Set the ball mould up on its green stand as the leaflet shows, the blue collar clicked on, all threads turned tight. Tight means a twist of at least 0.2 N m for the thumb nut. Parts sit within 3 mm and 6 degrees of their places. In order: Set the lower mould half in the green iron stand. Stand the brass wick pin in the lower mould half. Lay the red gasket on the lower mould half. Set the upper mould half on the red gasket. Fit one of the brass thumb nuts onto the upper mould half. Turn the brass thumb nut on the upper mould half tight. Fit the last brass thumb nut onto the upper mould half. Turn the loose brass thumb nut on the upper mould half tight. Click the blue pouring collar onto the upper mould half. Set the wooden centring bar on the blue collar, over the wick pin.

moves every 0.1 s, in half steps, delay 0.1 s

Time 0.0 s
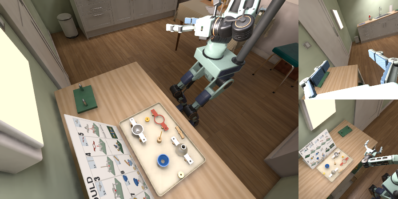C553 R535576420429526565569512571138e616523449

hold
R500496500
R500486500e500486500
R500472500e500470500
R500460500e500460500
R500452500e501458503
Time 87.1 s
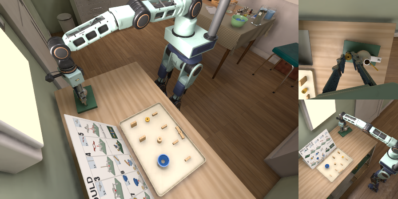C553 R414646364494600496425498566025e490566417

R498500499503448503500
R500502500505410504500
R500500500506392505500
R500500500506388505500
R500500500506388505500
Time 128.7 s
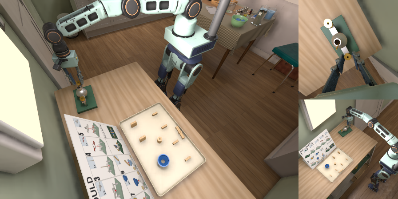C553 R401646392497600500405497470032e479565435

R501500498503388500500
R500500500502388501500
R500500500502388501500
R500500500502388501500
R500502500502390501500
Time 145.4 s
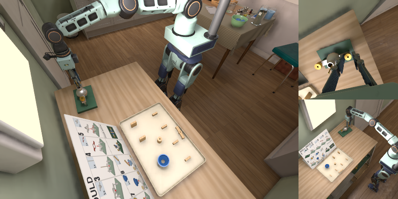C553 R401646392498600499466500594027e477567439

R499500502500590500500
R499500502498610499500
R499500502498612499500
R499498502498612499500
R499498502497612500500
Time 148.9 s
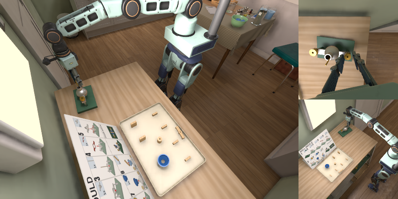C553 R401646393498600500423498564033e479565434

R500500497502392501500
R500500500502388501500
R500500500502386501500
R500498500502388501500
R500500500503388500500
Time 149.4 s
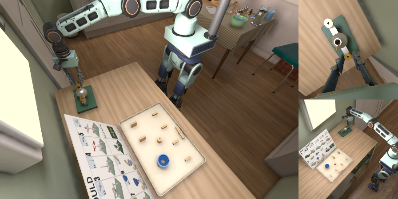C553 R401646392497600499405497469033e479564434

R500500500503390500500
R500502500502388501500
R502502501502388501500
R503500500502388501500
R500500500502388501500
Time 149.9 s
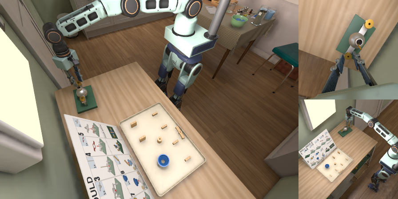C553 R401646392498600500478499402033e478565435

R500498500502390501500
R499500502502388501500
R500500500502388501500
R500500500504388501500
R500500500503388503500
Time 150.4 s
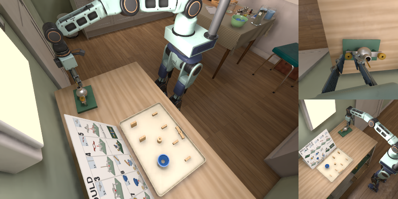C553 R401646392498600499573501432033e478565437

R501502498502388501500e494504510
R500500500502388501500
R499500502502390501500
R500498500502388501500
R500500500502388501500
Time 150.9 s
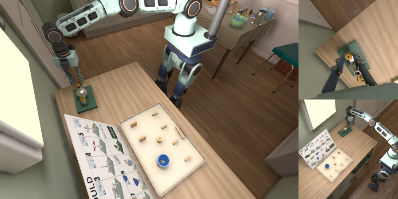C553 R401646392498600499596502529033e477566438

R500502500503390503500
R500500500503388503500
R500498500502388501500
R500500500502388501500
R500502500502388501500
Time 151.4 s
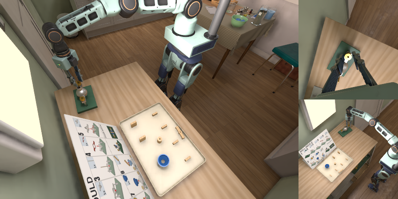C553 R401646392498600499524501597033e477566439

R500500500502396501500
R500500500502436501500
R500500500
R498500499500496500500
hold
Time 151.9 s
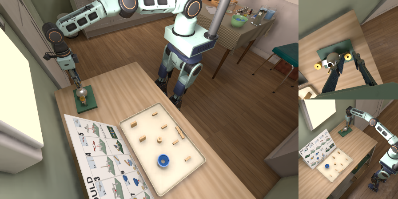C553 R401646392497600499464500593033e476566440

R501500498
hold
hold
R500502500500504500467
R500500500500514500500
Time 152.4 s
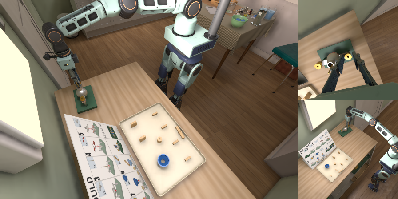C553 R401646392497600499464500593033e476566439

R500500500500548500500
R499500502498584499500
R499500502498602499500
R500500500498602499500
R500498500498602499500
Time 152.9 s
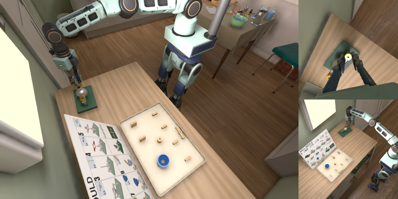C553 R401646392498600500526501596024e477567438

R500498500498604499500
R500498500498602499500
R500498500498604499500
R500498500497604500500
R500498500497602500500
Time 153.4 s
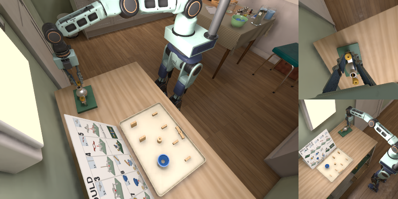C553 R401646392498600500594502533023e477566437

R498498499498602499500e500506503
R498498499498604499500
R498498499497604500500
R497498500497604500500
R497498500497604500500
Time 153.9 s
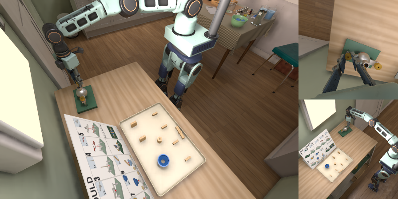C553 R401646392498600500581502442023e477565437

R497498500497604500500
R497498500496604499500
R497498500496602499500
R497498500497602500500
R497498500497602500500
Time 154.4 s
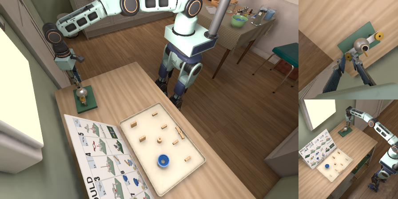C553 R401646392498600500499500400023e478565436

R497498500497604500500
R497498500497602500500
R497498500497592500500
R496498502497578500500
R499498502497564500500
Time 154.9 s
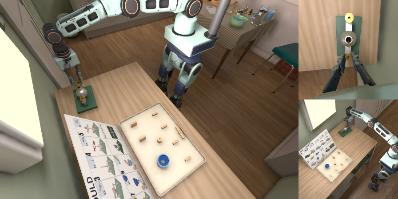C553 R401646392498600500421498439023e478564435

R499498502500550500500
R499498502500528500500
R499498502500510500500
hold
hold
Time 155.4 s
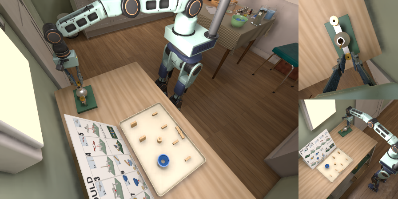C553 R401646392498600500406498466023e479565434

R499498502500526500500
R499498502500548500500
R499498502500548500500
R499498502500536500500
R499498502499520502500
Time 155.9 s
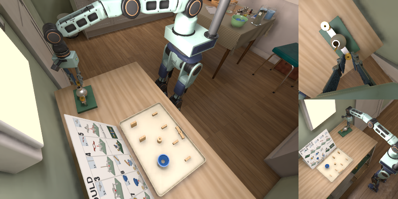C553 R401646392498600500400498494023e479565434

hold
R499498502500504500500
hold
hold
R499498502500528500500
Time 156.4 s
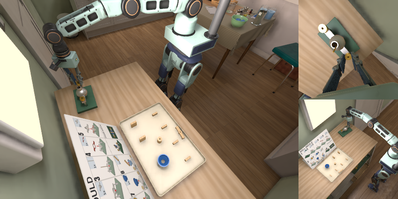C553 R401646392498600500400498500023e479564434

R499498502500554500500
R499498502500556500500
R499498502499544502500
R499498502499526502500
R499498502500512500500
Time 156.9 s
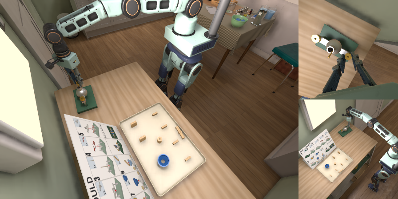C553 R401646392497600500406498535024e479564434

hold
hold
R497498500499504502510
hold
R498498499500502500500
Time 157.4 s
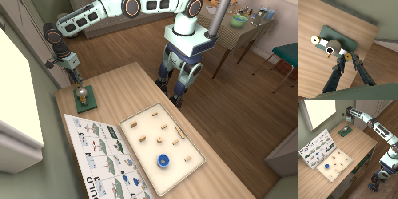C553 R401646392497600500407498537028e479564434

hold
hold
hold
hold
hold
R500500500500462500500
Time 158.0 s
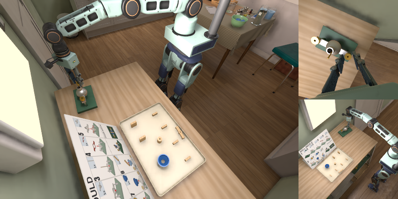C553 R401646392498600500407498538034e479565434

R500500500502426501500
R499500502502410501500
R500500500502410501500
R500500500502410501500
R500500500502410501500
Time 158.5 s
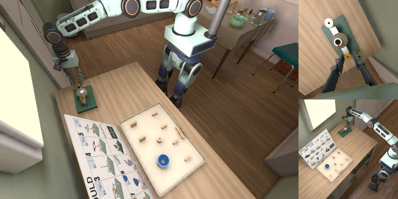C553 R401646392498600500405498470034e479564434

R499500502502410501500
R500500500502410501500
R500500500503410500500
R500496500503416500500
R501484498500448500500
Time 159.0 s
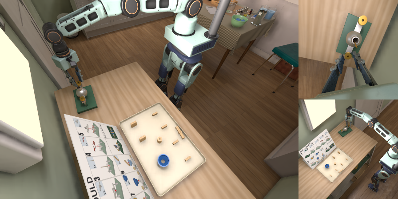C553 R401646392498600500459499409034e478564435

R504466501500480500500e501472514
R522440502
R541424503502498501500
R567424501500494503500
R587442499502490504500
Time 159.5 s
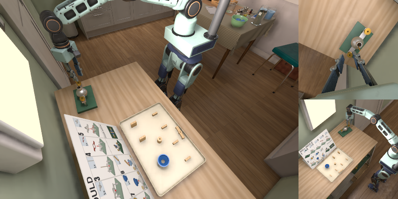C553 R407633393496600500475499403034e480550439

R598460495501486506500
R604470491502484507500
R610478487503482505500
R609486482503482505500
R609494476502482507500
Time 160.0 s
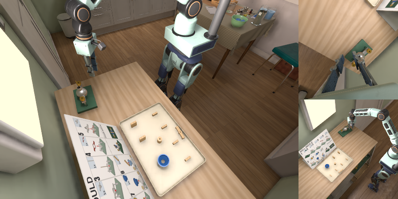C553 R434623390489599500489499401034e496518445

R608496470502482507531
R602500465501482506500e550464493
R600504461501482506500e545472490
R598508457501482508500e544478482
R598510449501482508500e546484473
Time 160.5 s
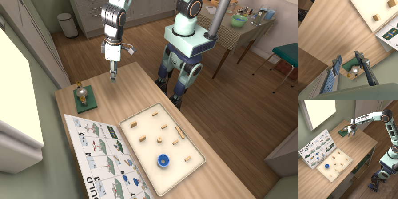C553 R461623381481598498506499400060e512505443

R594514443499482507500e541490466
R591516438499482507500e538496464
R588518435499482507500
R582520433499484507500
R577522429496482507500
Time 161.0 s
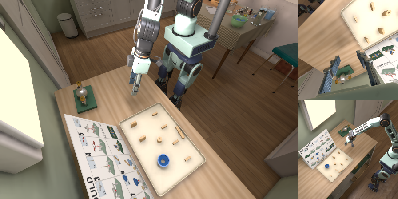C553 R486627364474596494523500403065e523503434

R574522424496482507500
R571524421496482507500
R566526417496482507500
R562526413496482507500e523536444
R556528411495482509500e522542443
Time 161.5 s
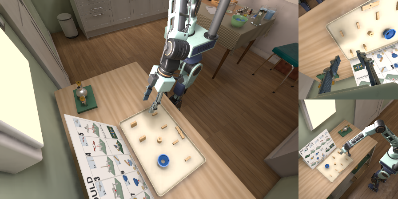C553 R505633343469594487539500408065e532509419

R553530409495482509500
R550530406495482509500
R543530405494482508500
R537532403494482508500
R531532401495484506500
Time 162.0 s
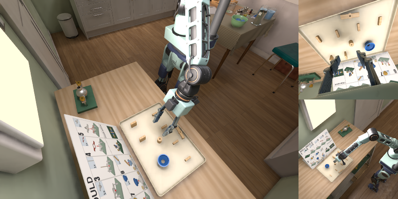C553 R518641317464591478553501415065e539523403

R527530405495486503500
R516520438496492502500
hold
hold
hold
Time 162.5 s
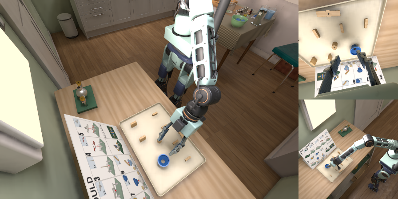C553 R523647301464589474560501420065e543537393

R503512469497498500500
R507522441
R510524448499498502500
R503516469
hold
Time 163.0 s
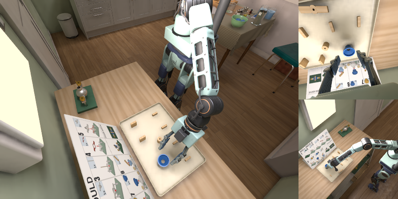C553 R525650292463589472561500420065e544547389

hold
R500500500
hold
hold
R497512497
R494526495500498500500
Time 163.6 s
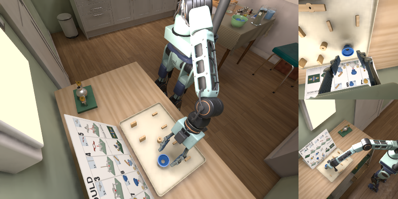C553 R524651291463589472561500421065e545548389

R490538494
R486538491
R489532491
R492522494500500500500
R497510497
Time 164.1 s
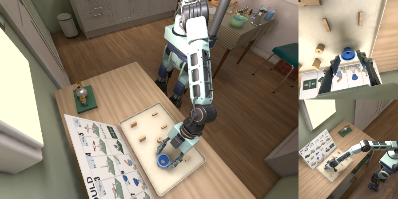C553 R522659289463589472561500421065e544556387

hold
hold
R500500500500500500460
R500500500500500500460
R500500500500500500460
R500500500500500500460
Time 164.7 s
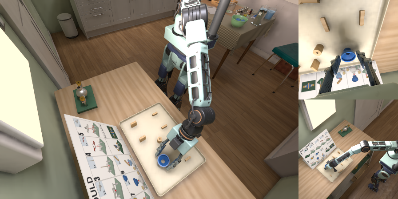C553 R521661289463589472561500421057e544558386

R500500500500500500490
R500500500500500500490
R500500500500500500490
hold
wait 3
R500490500e490496502
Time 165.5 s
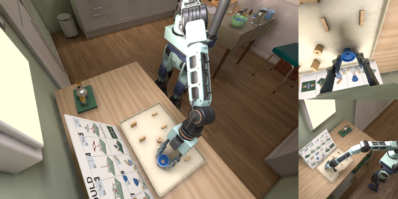C553 R521661289463589472561500421052e544558386

R495480503e488486505
R476472519
R454470537
R435464553
R423462564
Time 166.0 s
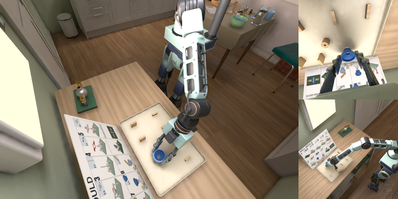C553 R515654294463588471562500421052e540550389

R417462569
R415464567503502500500
R415466567
R417468569500502500500e452452548
R415468570500502500500
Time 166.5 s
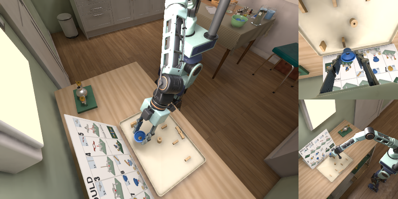C553 R492645313463589472561500421052e528532401

R415466570
R417468569502502501500
R417468569
R414468569
R414468569501502498500
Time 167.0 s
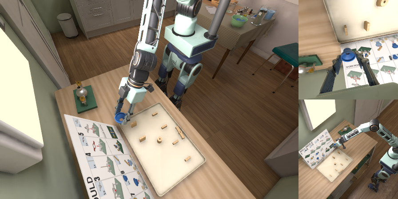C553 R470636332462588472560501420052e517521415

R417470569501504498500
R414470569e460484560
R414468569e462486562
R413470570500502500500e463490560
R415470570e466492560
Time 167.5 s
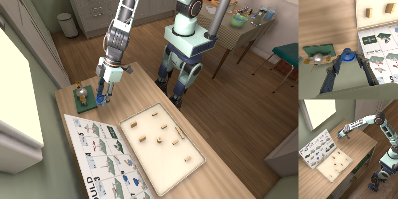C553 R447628351462589474559501419052e507516431

R417470569e467498558
R414472569500502503500e467502558
R415474567e467506556
R423478561e472508549
R435482553e477510540
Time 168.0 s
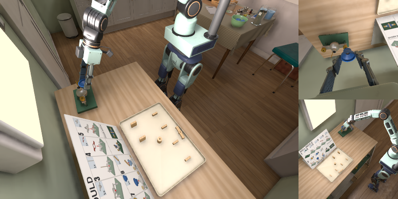C553 R424620370461589475557502418052e498515447

R455490535e483508527
R474496522e488506514
R488500508e496502505
hold
R499500502
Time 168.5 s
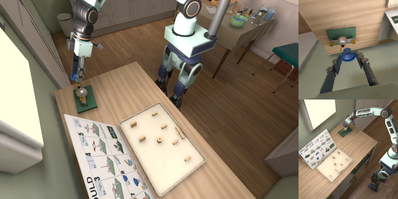C553 R416618377461589474557502418052e493517454

hold
hold
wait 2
R488502505
R473508514500500497500
R463522519
